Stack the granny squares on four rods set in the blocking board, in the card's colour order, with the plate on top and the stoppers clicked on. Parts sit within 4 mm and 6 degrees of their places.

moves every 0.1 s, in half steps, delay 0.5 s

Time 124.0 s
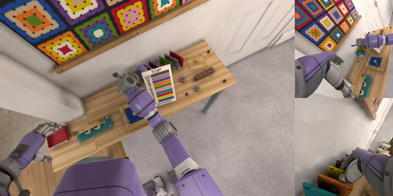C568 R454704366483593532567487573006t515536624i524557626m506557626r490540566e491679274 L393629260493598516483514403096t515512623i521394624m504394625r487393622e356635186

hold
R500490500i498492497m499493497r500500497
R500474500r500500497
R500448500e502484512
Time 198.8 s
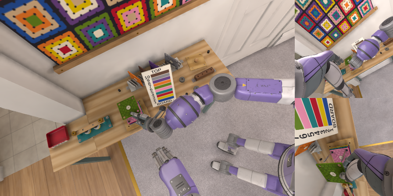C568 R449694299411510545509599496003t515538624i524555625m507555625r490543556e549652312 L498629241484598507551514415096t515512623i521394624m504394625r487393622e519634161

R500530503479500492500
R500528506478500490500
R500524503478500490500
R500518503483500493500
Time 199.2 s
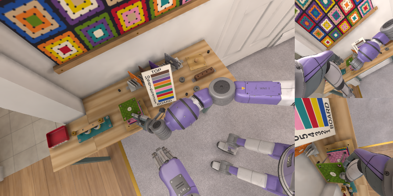C568 R449700299412513546511599493003t515538624i524555625m507555625r490543556e550654310 L498629241484598507551514415096t515512623i521394624m504394625r487393622e519634161

R500514503490500495500
hold
R500502500497500500500
hold
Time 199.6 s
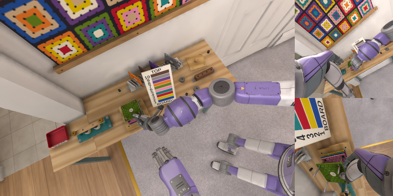C568 R449706300413527542518595476003t515538624i524555625m507555625r490543556e550656310 L498629241484598507551514415096t515512623i521394624m504394625r487393622e519634161

hold
hold
Rt500507498i500497499m499497499
Rt499500500i500499500m500499500
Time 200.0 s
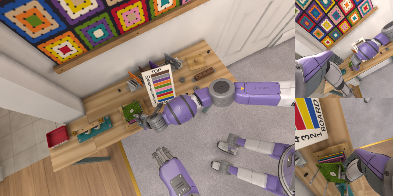C568 R449708300414529541519594473003t515538624i524555625m507555625r490543556e550657310 L498629241484598507551514415096t515512623i521394624m504394625r487393622e519634161

Rt500499500i500501500m500501500
Rt500499500i500502500m500502500
Rt500498500i500503500m500503500
Ri500503500
hold
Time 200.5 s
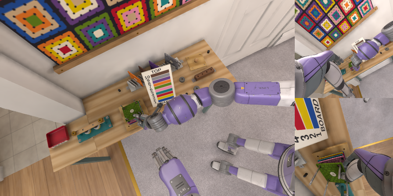C568 R449708300414529541519594473004t515537624i524555625m506556625r490543556e550657310 L498629241484598507551514415096t515512623i521394624m504394625r487393622e519634161

hold
Rr500499502
hold
hold
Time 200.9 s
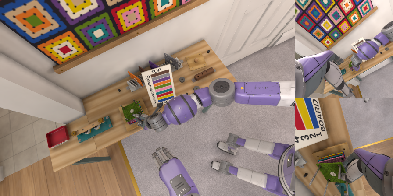C568 R449708300414529541519594473009t515535625i524559625m507559625r490543556e550657310 L498629241484598507551514415096t515512623i521394624m504394625r487393622e519634161

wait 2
L501500501503498497500
L504502507506498495500
L505502512508496491500
L509504516514492485500
L510504520518490481500e505504493
L513504523521488476500e506504492
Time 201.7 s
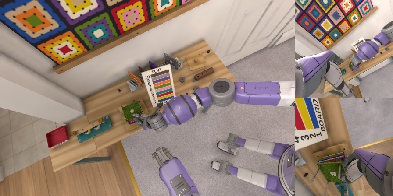C568 R449708300414529541519594473010t515534625i524559625m507559625r490542558e550657310 L498629241484598507551514415096t515512623i521394624m504394625r487393622e519635161

L517502528525486470500e505506493
L518502532529484466500e506510492
L519500534529482461500e505512493
L519494534533482455500e508508491
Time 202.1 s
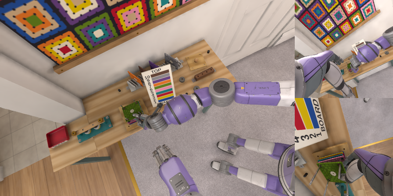C568 R449708300414529541519594473010t515534625i524559625m507559625r490542558e550657310 L500630244492599515556516419096t515512623i521394624m504394625r487393622e519636161

L520492535534480448500
L520490535536476441500
L520486535537476436500e509514489
L516482534537476430500e511510488
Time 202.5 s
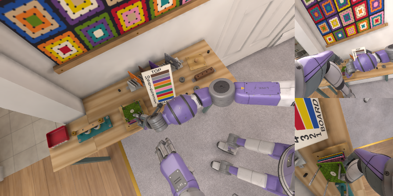C568 R449708300414529541519594473010t515534625i524560625m507559625r490542558e550657310 L505630252515592536570516430096t515512623i521394624m504394625r487393622e520637160

L514476531539474423500e512512487
L508474527538474419500e512514487
L501472523537476412500e512514487
L493472517536478407500e512514487
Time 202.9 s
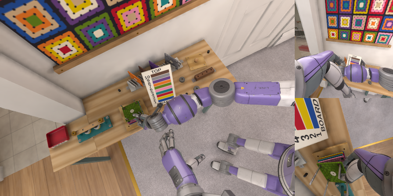C568 R449708300414529541519594473010t515534625i524560625m507559625r490542558e550657310 L510626261541568561583500445096t515512623i521394624m504394625r487393622e522640158

L487472512536478402500e514512485
L480474507536478399500
L472478501535482394500
L463484495535484392500
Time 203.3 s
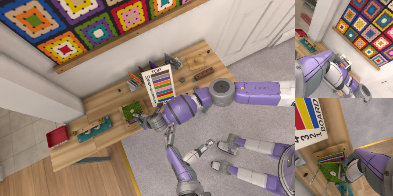C568 R449708300414529541519594473010t515534625i524560625m507559625r490542558e550657310 L513620267553525581583468455096t515512623i521394624m504394625r487393622e524643155

L457492490535486392500
L454500487537488390500
L451506484537490390500e513510488
L450514480538494392500e513512491
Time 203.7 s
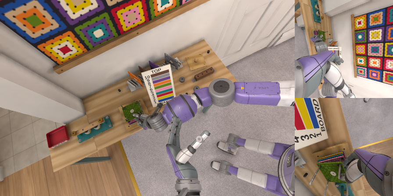C568 R449708300414529541519594473010t515534625i524560625m507559625r490542558e550657310 L509612270536467587551429452096t515512623i521394624m504394625r487393622e527645152

L449522476541496392500e515508490
L451528474542496396500e515504487
L455534473542496399500e515504487
L456538472544496402500e513504488
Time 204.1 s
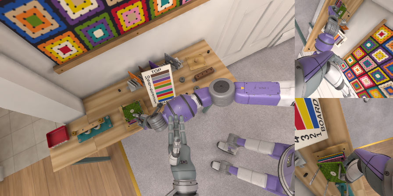C568 R449708300414529541519594473010t515534625i524560625m507559625r490542558e550657310 L498609267486435574494425434096t515512623i521394624m504394625r487393622e530647150

L461538471547496411500e513502488
L462542469548496412500e512500492
L468542470549496419500e513500488
L472544471549496425500e510500491
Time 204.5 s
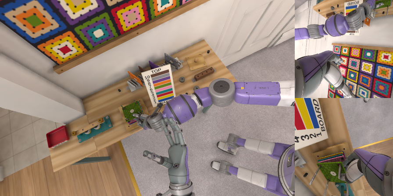C568 R449708300414529541519594473010t515534625i524560625m507559625r490542558e550657310 L485615261434448554453472416096t515512623i521394624m504394625r487393622e533648147

L475540472545496433500e510500491
L478538472544494438500e509500495
L481536472543492446500e509498492
L483536472540492451500e509496492
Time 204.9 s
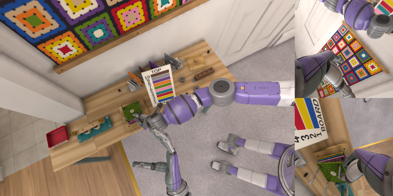C568 R449708300414529541519594473010t515534625i524560625m507559625r490542558e550657310 L475625254410485540457533416096t515512623i521394624m504394625r487393622e536649145

L486532475537494457500e509498492
L489528478534492462500e506500495
L490524480529492469500e504498496
L493520483526494475500
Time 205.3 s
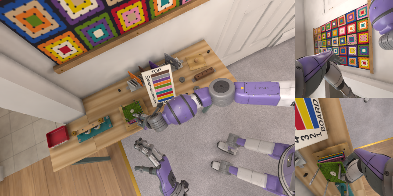C568 R449708300414529541519594473010t515534625i524560625m507559625r490542558e550657310 L470635247409520537491577437096t515512623i521394624m504394625r487393622e538649143

L492516485521494479500
L495514488516494485500
L498510491510496491500
L499504496506498495500
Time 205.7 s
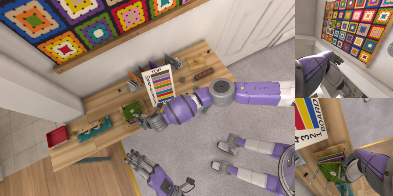C568 R449708300414529541519594473010t515534625i524560625m507559625r490542558e550657310 L467642243415534539515588456096t515512623i521394624m504394625r487393622e539648142

hold
hold
R505498488
R511498477
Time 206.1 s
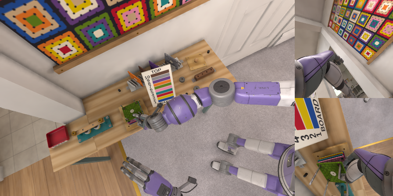C568 R449708300414529541519594473010t515534625i524560625m507559625r490542558e550657310 L466645239418540542529591471096t515512623i521394624m504394625r487393622e540649142

R511500477
R508500485
R507498483
R510496484
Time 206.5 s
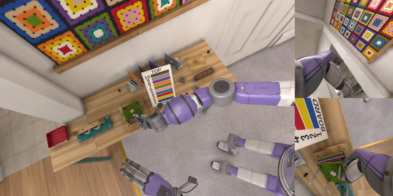C568 R449708300414529541519594473010t515534625i524560625m507559625r490542558e550657310 L466646239419540542530591472096t515512623i521394624m504394625r487393622e540649142

R519492486496502501500
R530488495491504502500t500499500m500501500r500499502e512498540
R546486510483508505500r500499505e523502568
R559486528477514507500r500499506e541510589
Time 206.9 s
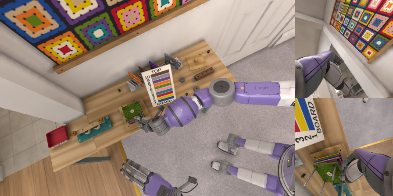C568 R451708295414529541519594473010t515534625i524560625m507559625r490542558e551657310 L466646239419540542530591472096t515512623i521394624m504394625r487393622e540649142

R571490547470516508500i500501500r500499505e553518600
R574490557468518509500r500499503
R574490563468520509500r500500502
R574490566468520509500r500500501
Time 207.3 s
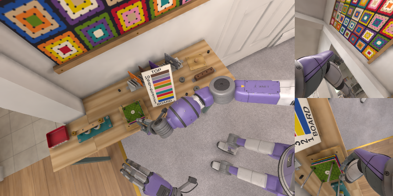C568 R456706293414530542517593469011t515534625i524560625m507560625r490541559e553657319 L466645239419540542530591472096t515512623i521394624m504394625r487393622e540649142

R574488566467522508500r500500501
R577488566467524508500
R574488563470522508500
R575488564470522508500
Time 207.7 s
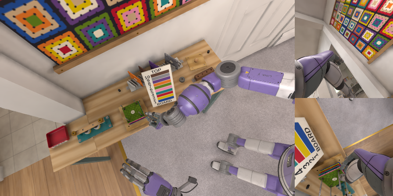C568 R471703303417534545507585448012t515533625i524560625m507560625r490540565e566661339 L466646239419540542530591472096t515512623i521394624m504394625r487393622e540649142

R574486566470524508500
R573488564471524507500
R570490567468522507500
R562490568468522507500
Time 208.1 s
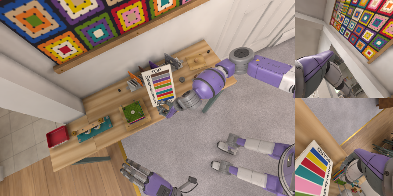C568 R487701317423540549492570429012t515533625i524561625m507560625r490540566e585664354 L466646239419540542530591472096t515512623i521394624m504394625r487393622e540649142

R549492571470522508500
R537494572470522508500
R523496571470522508500
R511496567470522508500
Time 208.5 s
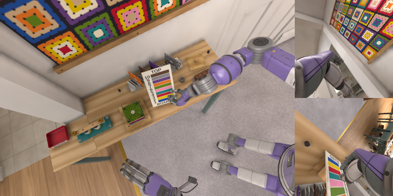C568 R503699331429547552475552418012t515533625i524561625m507560625r490540566e607662364 L466646239419540542530591472096t515512623i521394624m504394625r487393622e540649142

R513494569468520509500
R521494567470520511500
R530492567468520512500
R534494566468518512500
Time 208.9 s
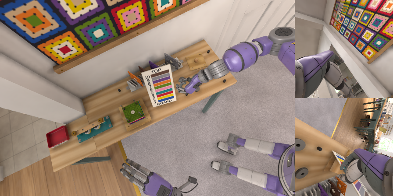C568 R513697345434555551459531414012t515533625i524561625m507560625r490540566e623656368 L466646239419540542530591472096t515512623i521394624m504394625r487393622e540649142

R536492565471516512500
R537494563471518512500
R536492562471518512500
R535492557472518511500
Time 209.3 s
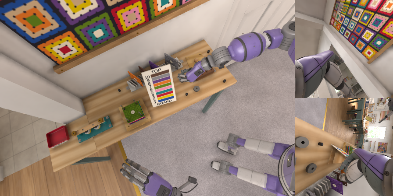C568 R517696359438562547445508417012t515533625i524561625m507560625r490540566e632650369 L466646239419540542530591472096t515512623i521394624m504394625r487393622e540649142

R530490549477514510500
R525490537481512509500e523502493
R521490530484510506500e519502494
R519492528486510505500e519500494
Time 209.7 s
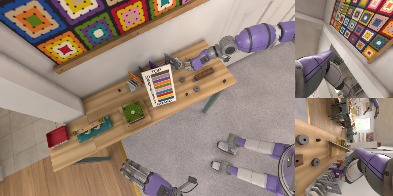C568 R526694374437567540434482427012t515533625i524561625m507560625r490540566e641645368 L466646239419540542530591472096t515512623i521394624m504394625r487393622e540649142

R522486534486512505500e517494495
R526484538483512505500e517492495
R525482537483512505500e519494494
R522482534483512505500e516502494
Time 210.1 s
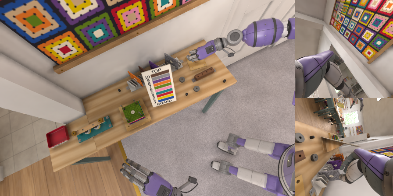C568 R531693382437568537429469436012t515533625i524561625m507560625r490540566e646644367 L466645239419540542530591472096t515512623i521394624m504394625r487393622e540649142

R525480537481512503500e517508493
R530474546479514503500e519512491
R527474546480514502500e516512491
R522476537484512500500e510512494
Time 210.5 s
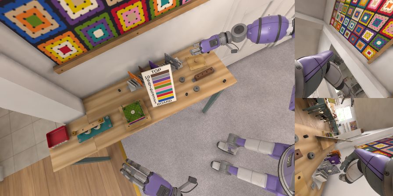C568 R536690390437571533426460447012t515533625i524561625m507560625r490540566e650643366 L466646239419540542530591472096t515512623i521394624m504394625r487393622e540649142

R517480531486510499500e504512496
R517484528486510499500
R510486518
R505496509497502500500
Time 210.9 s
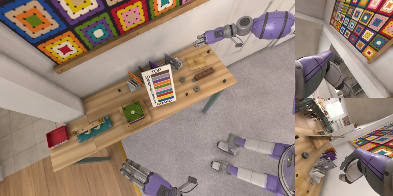C568 R542685398439574529422451460012t515533625i524561625m507560625r490540566e654645364 L466646239419540542530591472096t515512623i521394624m504394625r487393622e540649142

hold
hold
hold
hold
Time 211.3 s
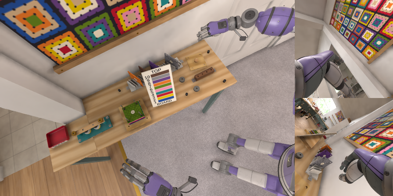C568 R546681404441577525420448472012t515533625i524561625m507560625r490540566e655646363 L466646239419540542530591472096t515512623i521394624m504394625r487393622e540649142

B501501499
B503503494
R499500499 B507508486
B513513477
B518518469
B523522461
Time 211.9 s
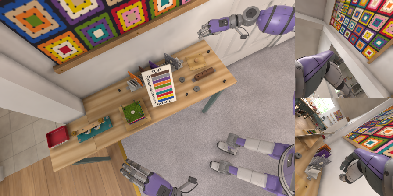C568 R546681405441577525420448472012t515533625i524561625m507560625r490540566e654646363 L466646239419540542530591472096t515512623i521394624m504394625r487393622e540649142

B526525454
B529528448
B533531442
B536533438
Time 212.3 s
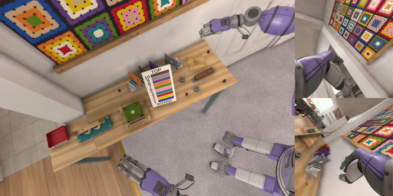C568 R549681406442577528418447476012t515533625i524561625m507560625r490540566e655646358 L462645245421540546529591470096t515512623i521394624m504394625r487393622e528649144

B537535436
B538535434
B539536433
B538535435
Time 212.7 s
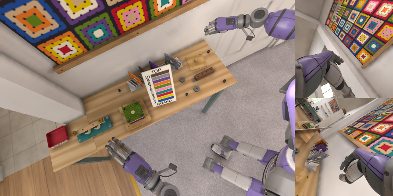C568 R558681409447577536416447487012t515533625i524561625m507560625r490540566e656646346 L448645262428540556524591466096t515512623i521394624m504394625r487393622e498649154

B537535435
B536533437
B532530443
B529527449
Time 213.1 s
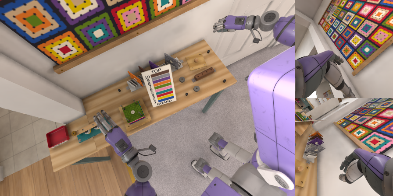C568 R570681411455577545415447504012t515533625i524561625m507560625r490540566e655646331 L434646288440540569518591462096t515512623i521394624m504394625r487393622e462649172

B525524456
B522521462
B516516470
B512512478
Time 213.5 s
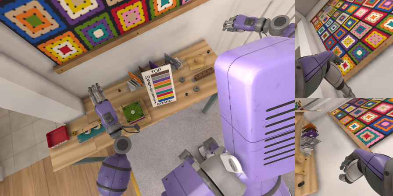C568 R582681411464577553417448520012t515533625i524561625m507560625r490540566e651646316 L425646316454540579510591460096t515512623i521394624m504394625r487393622e432649196

B507507487
hold
hold
hold
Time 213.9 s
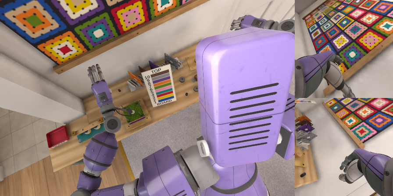C568 R590681410472577557421448531012t515533625i524561625m507560625r490540566e647646308 L422646336465540585505591459096t515512623i521394624m504394625r487393622e416649214

hold
hold
hold
hold
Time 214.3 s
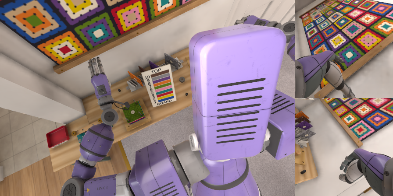C568 R592681410473577558421448533012t515533625i524561625m507560625r490540566e646646306 L423646340467540586504591459096t515512623i521394624m504394625r487393622e413649218

hold
E512504
E538515
E571528
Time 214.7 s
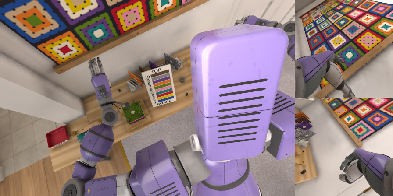C568 R593681410473577558421448533012t515533625i524561625m507560625r490540566e646646306 L423646340467540586504591459096t515512623i521394624m504394625r487393622e413649218

E600539
E612544
E605541
E578531
hold
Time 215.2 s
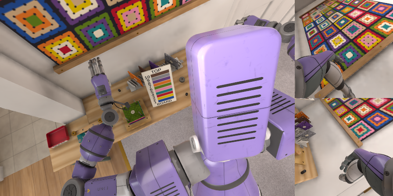C568 R593681410473577558421448533012t515533625i524561625m507560625r490540566e646646306 L423646340467540586504591459096t515512623i521394624m504394625r487393622e413649218

hold
hold
hold
hold
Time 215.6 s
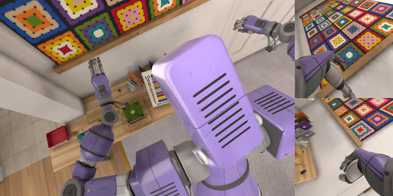C568 R592681410473577558421448533012t515533625i524561625m507560625r490540566e646646306 L423646340467540586504591459096t515512623i521394624m504394625r487393622e413649218

hold
hold
hold
Li501500500r500507501
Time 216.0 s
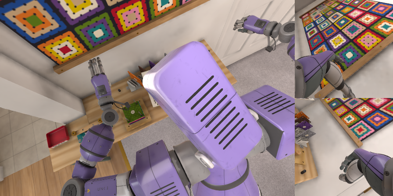C568 R593681410473577558421448533012t515533625i524561625m507560625r490540566e646646306 L423646340467540586504591459096t515512623i521394624m504394625r487393622e413649218

Li502500500m501500500r500533498
Lm502500500r502561474
Li502500500r502554453
Lr504529451
Lr502507473
Lr500502492
Lr500500495
hold
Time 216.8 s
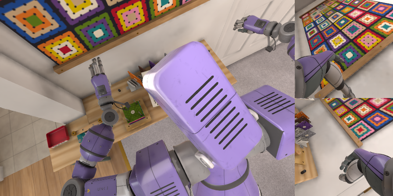C568 R593681410473577558421448533012t515533625i524561625m507560625r490540566e646646306 L423646340467540586504591459096t515512623i523394624m505394625r486445608e413649218

Le507526498
Le513548498
L500502500e517558499
Le520564502
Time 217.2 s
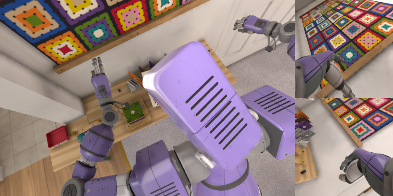C568 R593681410473577558421448533012t515533625i524561625m507560625r490540566e646646306 L423646340467540586504591459096t515512623i524395624m506394625r490461570e413649218

Le526568505
Le529570508
Le531568510
Le536568514
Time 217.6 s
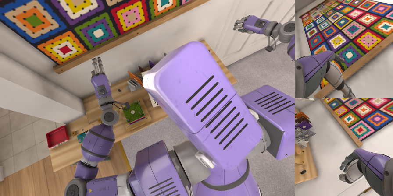C568 R593681410473577558421448533012t515533625i524561625m507560625r490540566e646646306 L423646340467540585504591458096t515512623i524395624m506394625r490460566e415657217

Le539566517
Le540562521
Le535550519
hold
